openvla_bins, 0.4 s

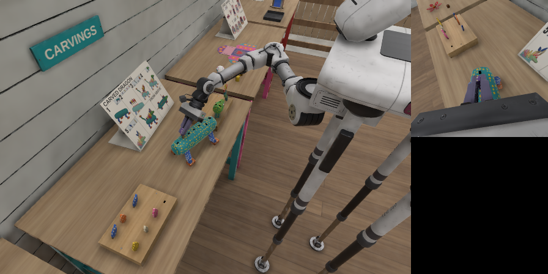R -102 -26 1078, -46 87 16, -75 -48 45, 7. Base. Camera 933, 2 -69 -72

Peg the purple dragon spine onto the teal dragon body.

128 134 134 128 128 128 1 128 128 128
